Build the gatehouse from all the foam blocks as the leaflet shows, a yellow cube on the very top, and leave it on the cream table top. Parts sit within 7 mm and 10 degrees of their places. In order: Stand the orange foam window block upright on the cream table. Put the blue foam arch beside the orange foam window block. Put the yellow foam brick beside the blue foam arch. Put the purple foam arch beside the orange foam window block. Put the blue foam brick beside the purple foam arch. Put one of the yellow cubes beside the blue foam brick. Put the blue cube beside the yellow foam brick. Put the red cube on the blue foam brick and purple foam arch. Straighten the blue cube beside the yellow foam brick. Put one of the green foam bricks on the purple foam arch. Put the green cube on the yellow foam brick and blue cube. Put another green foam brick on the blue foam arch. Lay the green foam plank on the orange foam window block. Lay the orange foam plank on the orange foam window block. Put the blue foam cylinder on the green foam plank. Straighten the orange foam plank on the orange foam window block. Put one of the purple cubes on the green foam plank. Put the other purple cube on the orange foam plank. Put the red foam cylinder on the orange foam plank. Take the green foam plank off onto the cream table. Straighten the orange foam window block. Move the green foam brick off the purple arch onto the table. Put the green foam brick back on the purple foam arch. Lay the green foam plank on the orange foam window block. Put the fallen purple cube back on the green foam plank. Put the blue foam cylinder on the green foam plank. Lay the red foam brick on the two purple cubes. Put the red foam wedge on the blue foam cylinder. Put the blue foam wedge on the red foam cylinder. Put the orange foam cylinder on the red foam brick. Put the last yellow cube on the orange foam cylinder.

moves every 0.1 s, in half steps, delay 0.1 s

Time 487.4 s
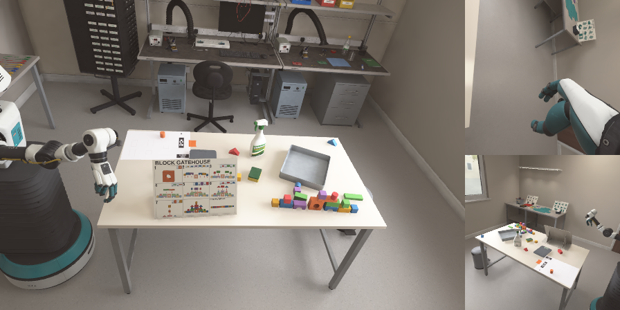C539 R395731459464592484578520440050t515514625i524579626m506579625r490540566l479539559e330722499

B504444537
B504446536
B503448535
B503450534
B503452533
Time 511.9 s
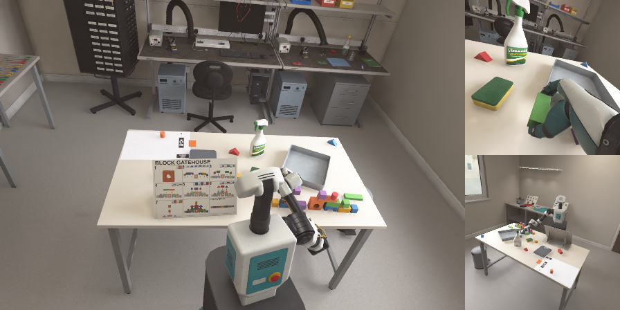C539 R594799567471591531537481591067t517503625i523585626m506585625r490542556l478541551e624796461

R498514499
R498532499500498500500
R498540499
R498530499
R499522497
R499514497
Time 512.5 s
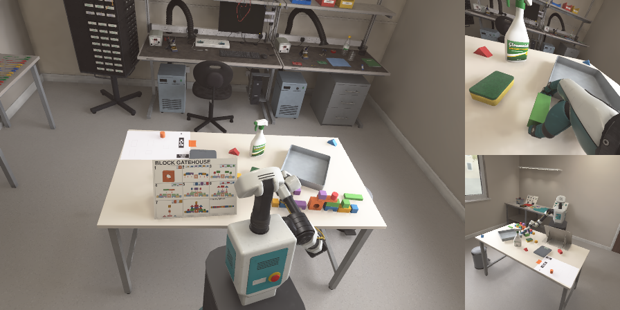C539 R593807567470591530537482591067t517503625i523585626m506585625r490542556l478541551e622798458

R499506497
hold
Rt499513500m501494500r500501500
hold
hold
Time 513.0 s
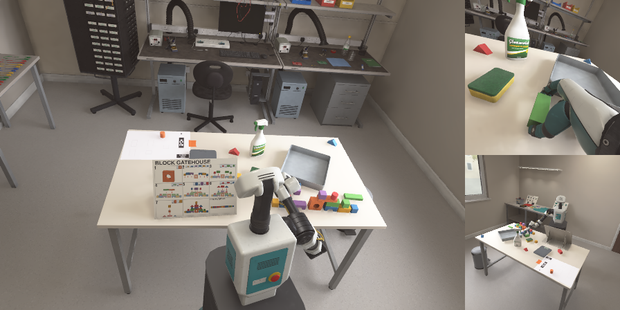C539 R594808567470591530537481591067t516504625i523585626m506585626r490543556l478541551e622799458

Rt500506500i500497500m500497499
Rt501500500i499500500m499500500r500499500
Rt501498500i500502500m499502500
Rt501496500i500504500m500504500
Rt500491500i500510500m500512500r500499502l500499501
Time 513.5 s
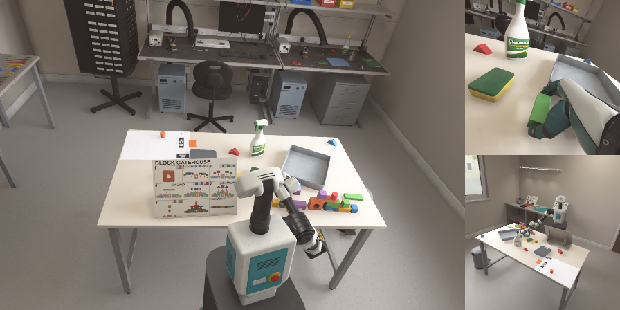C539 R594808567470591530537481591071t517501624i523587626m506587626r490542556l478541551e622799458

Rt499493500i500510500m500510500r500500504l500499504
Rt498498500r500499503l500499503
Rr500499506l501499505
R498488499t498502500l501499504
R498474499t498502500r500499505l501499504
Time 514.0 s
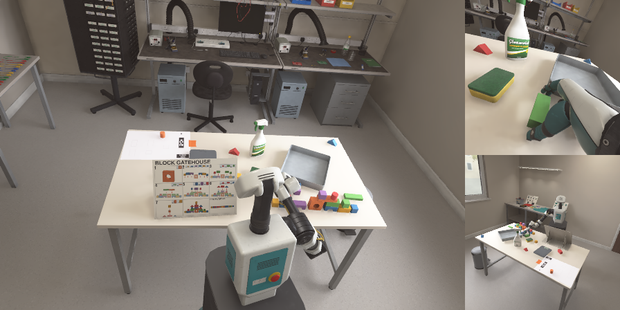C539 R593808567470591530537482591087t515496624i523597626m506597626r490540563l479539557e622799458

R498460499503496497500t499501500r500500502l500500502
R499454497503492493500r500500502
R497458497504484486500t501500500
R497470497507476479500
R494478498508470475500
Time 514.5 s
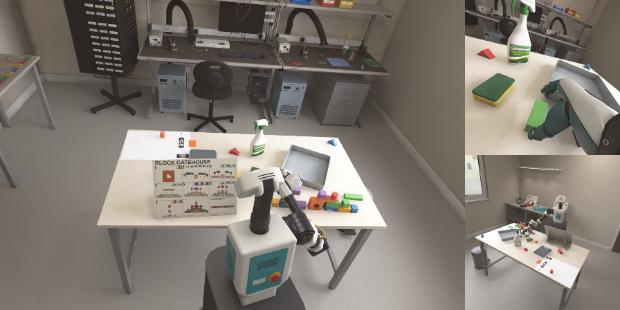C539 R593800567475592530526477594086t515497625i523597626m506597626r490540566l479539559e625795461

R496482498509468473500
R496482498507468473500
R497484497510468472500
R495484496509468473500
R495484496509468473500
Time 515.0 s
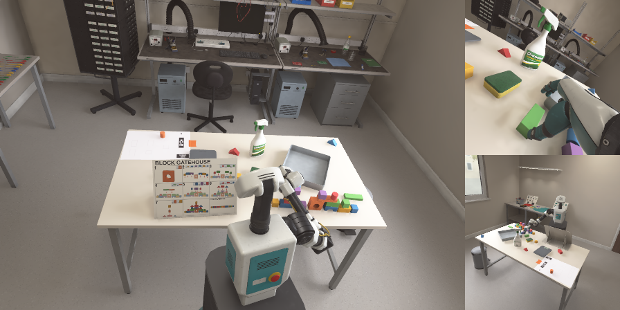C539 R593797567488594532495468594086t515497625i523597626m506597626r490540566l479539559e630792461

R494482498507468473500
R494482498507470473500
R494482498509470473500
R495484496509468473500
R495486496509468473500
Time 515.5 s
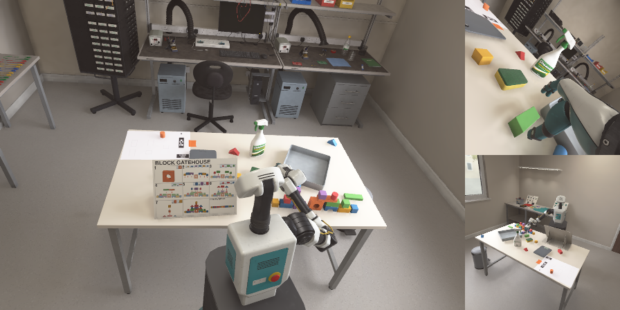C539 R593793567501593536463466587086t515497625i523597626m506597626r490540566l479539559e633788462

R495484496509468473500
R495484496509468473500
R493486495507468473500
R493494495507470473500
R495502496507470473500
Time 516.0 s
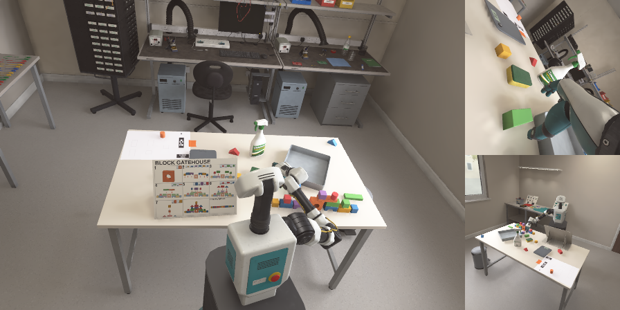C539 R593791567510590543438472573086t515497625i523597626m506597626r490540566l479539559e636784463

R497508497509468473500
R498510495509468473500
R498512495509468473500
R498512495507470473500
R497510497507470473500
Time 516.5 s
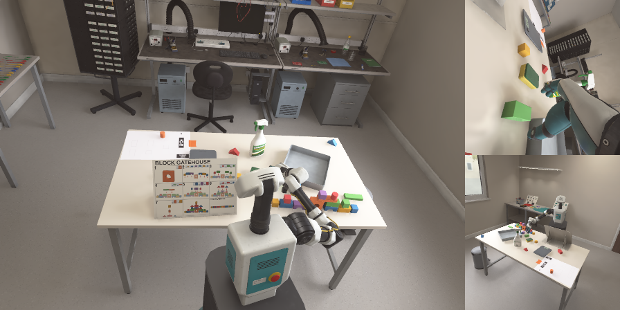C539 R593794567518583553415486550086t515497625i523597626m506597626r490540566l479539559e637783463

R497510497506470474500
R497508497507474477500
R499506497506478481500
R497502497505486489500
hold
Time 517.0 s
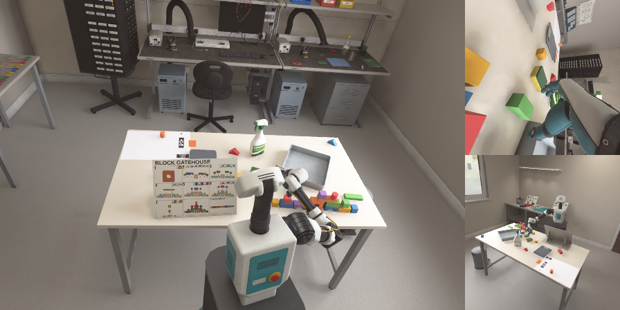C539 R592796567520577561405499533086t515497625i523597626m506597626r490540566l479539559e637784463

R499498497501498498500
hold
hold
hold
Rt500505500i501495500m500495500
Rt500512500i501489500m500489500
